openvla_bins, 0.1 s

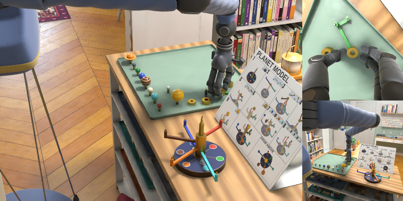R 276 -45 1983, 1 85 53, -60 43 -68, 42, tips 0 -33 177, 15 31 178, -15 32 178. Base. Camera 1047, -1 -85 -53

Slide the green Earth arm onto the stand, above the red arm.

128 128 128 128 128 128 65 128 132 128 128 125 128 128 125 128 128 128 128
